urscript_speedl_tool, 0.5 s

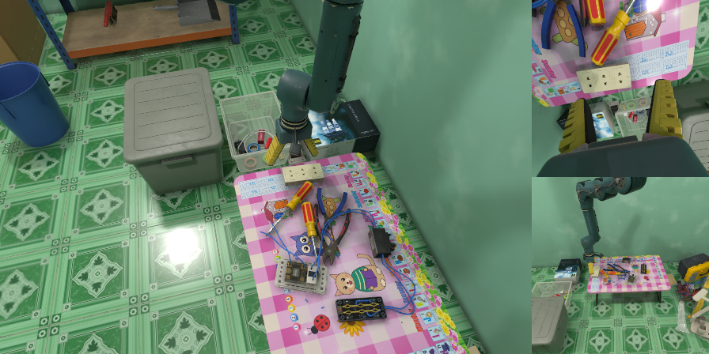R 53 698 567, 0 100 0, -97 0 -25, 92. Base. Camera 1049, -2 81 58, 100 2 0

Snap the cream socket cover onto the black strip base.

speedl(in_tool([0.000, 0.000, 0.000, 0.00, 0.00, 0.00]), a=5)
rq_move(0)
set_base([-0.065, 0.002, 0.000])
